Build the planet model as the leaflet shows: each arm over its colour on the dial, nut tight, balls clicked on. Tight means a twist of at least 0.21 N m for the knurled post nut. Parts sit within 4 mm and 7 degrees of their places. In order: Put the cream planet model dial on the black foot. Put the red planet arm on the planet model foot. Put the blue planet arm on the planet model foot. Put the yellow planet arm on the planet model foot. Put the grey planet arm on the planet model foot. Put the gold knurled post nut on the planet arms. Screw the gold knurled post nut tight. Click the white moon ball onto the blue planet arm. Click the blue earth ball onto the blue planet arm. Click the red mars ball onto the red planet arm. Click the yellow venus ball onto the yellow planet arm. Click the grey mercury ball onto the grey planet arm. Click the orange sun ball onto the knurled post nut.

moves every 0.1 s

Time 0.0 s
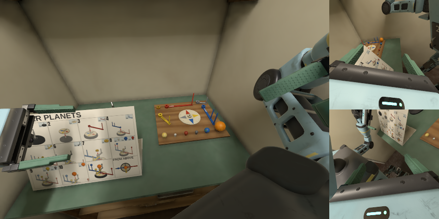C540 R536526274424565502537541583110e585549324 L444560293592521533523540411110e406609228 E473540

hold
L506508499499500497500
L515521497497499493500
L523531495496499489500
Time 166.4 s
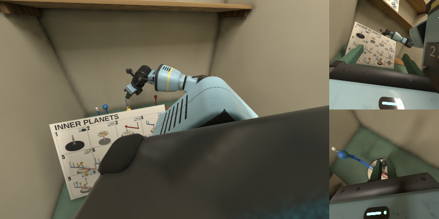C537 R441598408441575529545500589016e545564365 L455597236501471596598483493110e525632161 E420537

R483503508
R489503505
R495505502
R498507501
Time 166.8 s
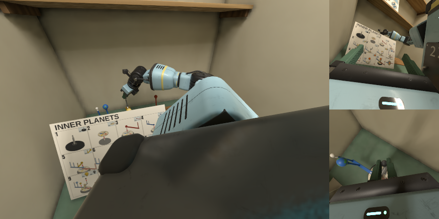C537 R435599410441575529545500589016e540560367 L455597236501471596598483493110e525632161 E420537

R500509500
R501511500
R501512500
hold
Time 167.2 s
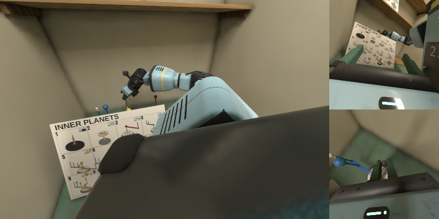C537 R435601410440574530545500589016e540560367 L454597237502471596598483493110e525632162 E420537

R501512500
hold
hold
hold
R501513501
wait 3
R501510500
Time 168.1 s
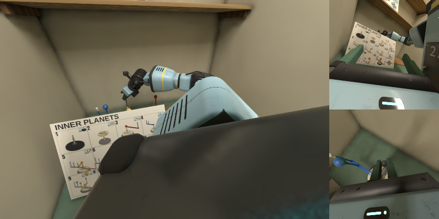C537 R435601410440574530545500589016e540560367 L455597237501471596598483493110e525632162 E420537

R501506500
R501502500
R500499500
R500498500
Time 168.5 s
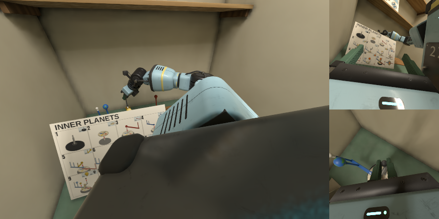C537 R435601410441576529545500589016e540560367 L455597236501471596598482493110e525632161 E420537

hold
hold
R501499500
R501500500500500500520
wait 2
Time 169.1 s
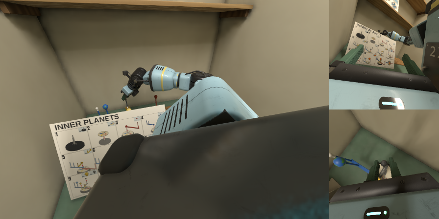C537 R435601410441575529545500589035e540560367 L455597236502471596598483493110e525632161 E420537

R500501500
R501499499
R510489495
R521479491
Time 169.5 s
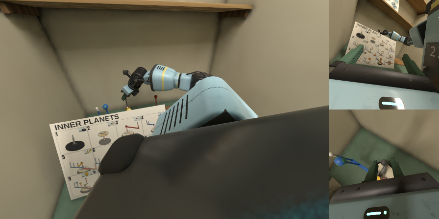C537 R437599409441575529545500589036e542561366 L455597236501471596598482493110e525632161 E420537

R536479490500503500500e529520489
R547484492500507500539e536523484
R553490494500509500500e537525480
R554494495500509500500e535523478
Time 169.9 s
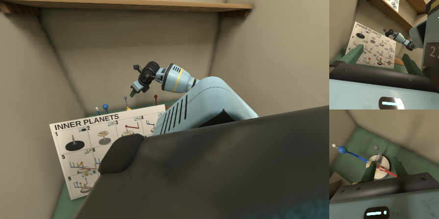C537 R456591406443575534552500585055e556571359 L455597236502471596598483493110e525632161 E420537

R554497495500510500500
R555498496499511500500
R555498497499511499500
R555499496500510499500
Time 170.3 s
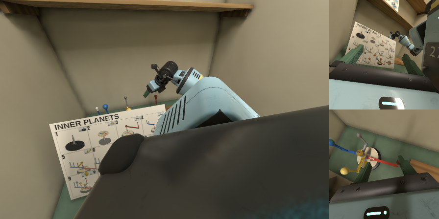C537 R480590404449575543565500576075e571580348 L455596236502471596598483493110e525632161 E420537

R556500496500510500500
R556500497500511500500
R555500497499511499500
R555501497499510499500
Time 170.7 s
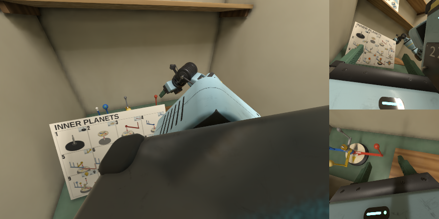C537 R504590403457575550576500565075e582586334 L455597236502471596598483493110e525632161 E420537

R555501497500510500500
R556500497500511500500
R556500496500511500500
R555500496500511500500
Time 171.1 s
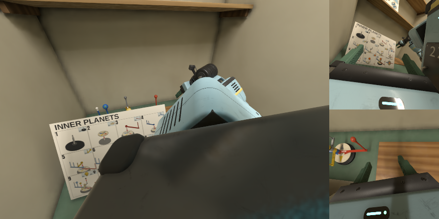C537 R528590402465575556585500552075e590589320 L455597236502471596598483493110e525632161 E420537

R555500497500511499500
R555500497500510499500
R556501496500510500500
R556502496500511500500
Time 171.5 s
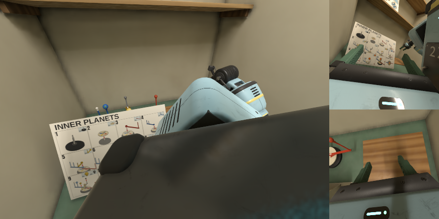C537 R553590400475575561592500538075e595590307 L455597236501471596598483493110e525632161 E420537

R555505496500511500500
R555507496500511500500
R554511496500511499500
R553515496500510499500e500505483
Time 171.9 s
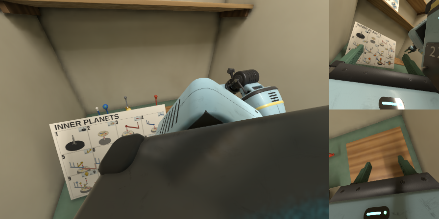C537 R577593399485575564597500522075e597590297 L455597236501471596598483493110e525632161 E420537

R550521496500509500500e497509485
R546528496500509500500e496510486
R537537497500507499500e493514487
R527543497500505499500e490518489
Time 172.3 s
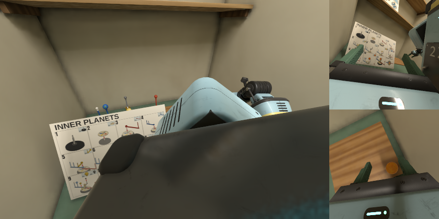C537 R597606398493575566600500510075e595595291 L455597236501471596598483493110e525632161 E420537

R514540498500503500500
R505532499
R501517500
hold
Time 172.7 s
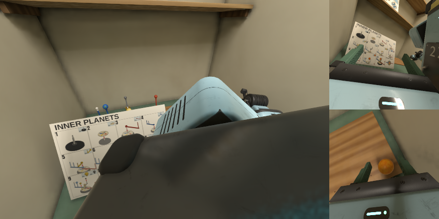C537 R601619398495575566600500507075e592600288 L455597236501471596598482493110e525632161 E420537

hold
R500500500
hold
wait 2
R499509500
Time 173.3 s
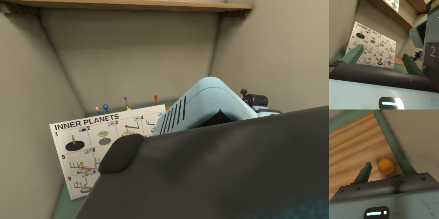C537 R601619398495575566600500507075e592600288 L455597236501471596598483493110e525632161 E420537

R499517500
R499522500
R499522500
R499520500
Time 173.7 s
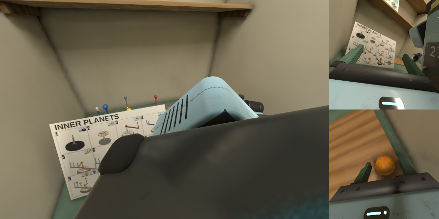C537 R600629398495575566600500507075e589603287 L455597236501471596598483493110e525632161 E420537

R499517500e493509500
R499510500
hold
R500500500
R500500500500500499460
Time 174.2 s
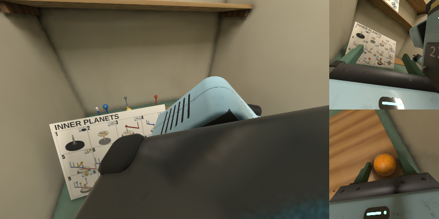C537 R600632398495575566600500507075e588606287 L455597236501471596598483493110e525632161 E420537

R500500500500500499460
R500500500500500500460
R500500500500500500460
R500500500500500500490
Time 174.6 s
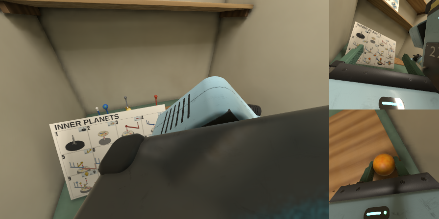C537 R600632398496575566600499507053e588606287 L455597236501471596598483493110e525632161 E420537

R500500500500500500490
R500498500500500500490
R500487500
R500472501
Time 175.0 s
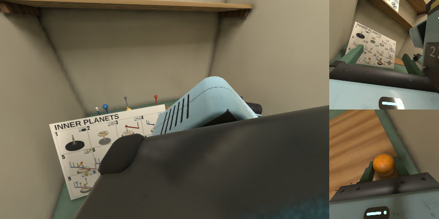C537 R600628398496575566600499507053e588605287 L455597236501471596598483493110e525632161 E420537

R496459501500499500500
R489453500500497501500e512483507
R478454500500495501500e510485508
R467460500500492500500e509485509
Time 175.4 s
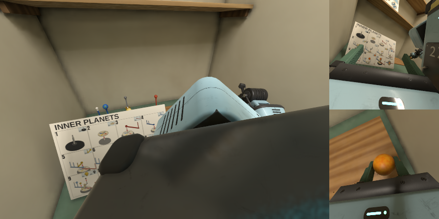C537 R593609397492575566599500513053e593598289 L455597236501471596598482493110e525632161 E420537

R458468499500489500500e506489510
R452476499500488500500e503493511
R449483499500487500500e501496513
R446488498500486501500e499498514
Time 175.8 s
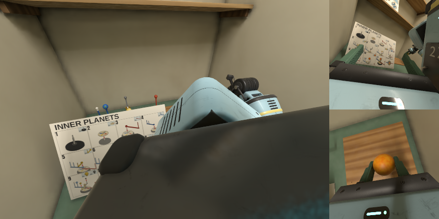C537 R572599396480575563595499531053e595594294 L455596236501471596598482493110e525632161 E420537

R445492498500486501500e497500516
R445495498500486501500e496501518
R445497498499486500500e496501520
R446499498500486500500
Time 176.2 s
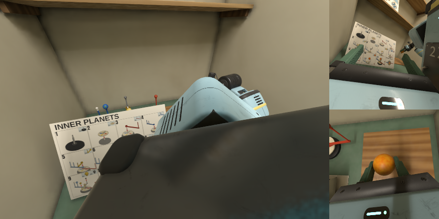C537 R548597395467575557586499550053e594594301 L455597236501471596598482493110e525632161 E420537

R445500498500486500500
R445500497500486501500
R445500497500486501500
R445500497500486500500
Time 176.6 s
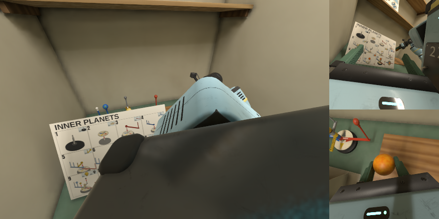C537 R524597394456575549574500567053e590594312 L455597236501471596598483493110e525632161 E420537

R445500497500486500500
R446500496500486500500
R446500496500486500500
R445500497500486501500
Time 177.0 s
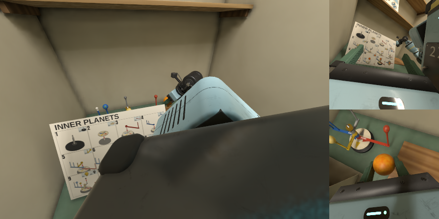C537 R500597392447575539558499581053e584592326 L455597236501471596598483493110e525632161 E420537

R446500497500486501500
R446500496500486500500
R446500496500486500500
R446500496500486500500
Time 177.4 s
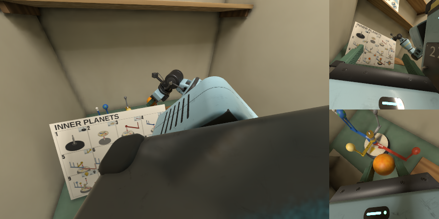C537 R476597390440575526540499592053e573589341 L455597236501471596598482493110e525632161 E420537

R447500496500486501500
R449500496500487501500
R457500497500489500500
R468500498500492500500
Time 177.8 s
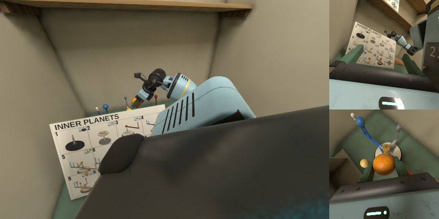C537 R456597388436576515522499598053e561582354 L455597236501471596598482493110e525632161 E420537

R483500499500496501500
hold
hold
hold
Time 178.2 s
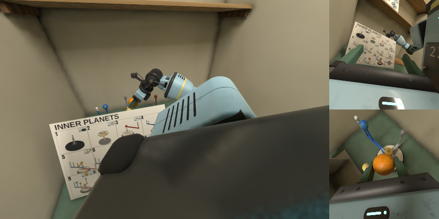C537 R453597388435575514520500598053e558580356 L455597236501471596598482493110e525632161 E420537

hold
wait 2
R492501505
R483502510
R479503512
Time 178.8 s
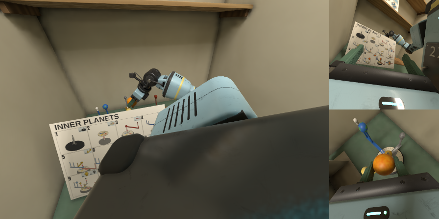C537 R449598390435575513520500598053e555578358 L455597236501471596598483493110e525632161 E420537

R480503512500500500500
R482502511
R484502510
R490504506
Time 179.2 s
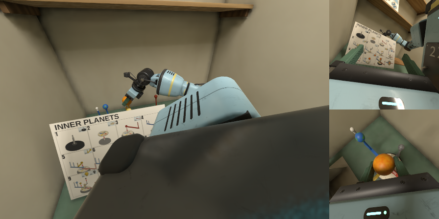C537 R441599395435575513520500598053e548572362 L455597236501471596598483493110e525632161 E420537

R496507503
R500509501
R500511500
R500513500
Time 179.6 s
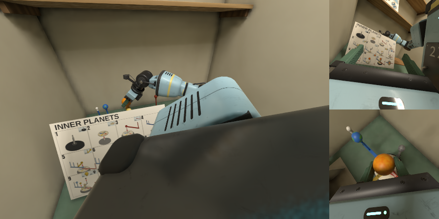C537 R440602396435575513520500598053e548572363 L455597236501471596598483493110e525632161 E420537

R501514500
R501515500
hold
hold
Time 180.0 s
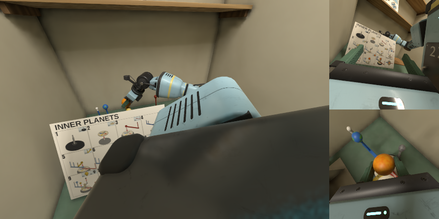C537 R439602396434573514520500598053e548573363 L455597236501471596598483493110e525632162 E420537

R501510501
R500506501
R500501501
R500497500
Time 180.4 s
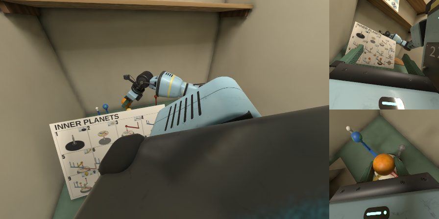C537 R440602395435575513520501598053e548573362 L455597236501471596598482493110e525632161 E420537

hold
hold
hold
hold
R499499500501500500522
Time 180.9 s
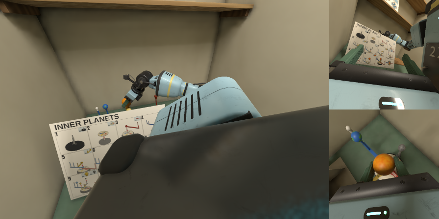C537 R440602395435575513520501598053e548573362 L455596236502471596598483493110e525632161 E420537

hold
R501501500
hold
R502499500
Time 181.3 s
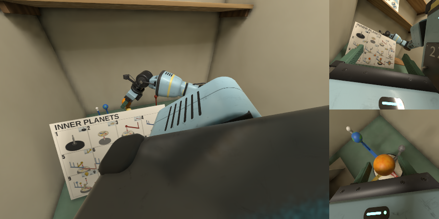C537 R440602396435575513520500598075e548572362 L455597236501471596598483493110e525632161 E420537

R509488498
R518476496e511505495
R525467494
R528464494
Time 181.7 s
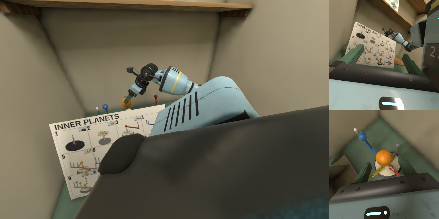C537 R449590394435575514520500598075e552575360 L455596236502471596598483493110e525632161 E420537

R525467495499500500500
R518475496
R509487498
R503496499
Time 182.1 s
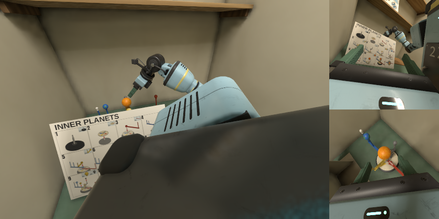C537 R455582392435575513520500598075e554577359 L455596236502471596598483493110e525632161 E420537

hold
R500500500
hold
hold
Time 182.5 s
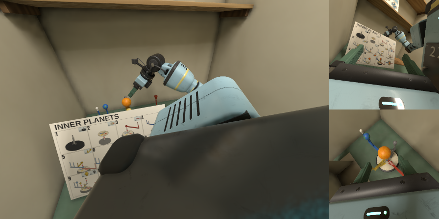C537 R455581392435575513520500598075e554577359 L455596236501471596598483493110e525632161 E420537

hold
hold
hold
hold
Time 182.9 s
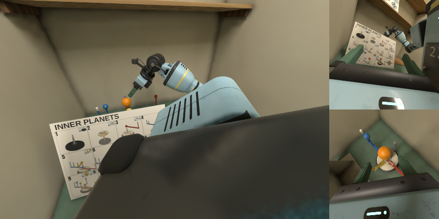C537 R455581392435575513520500598075e554577359 L455596236501471596598483493110e525632161 E420537

done
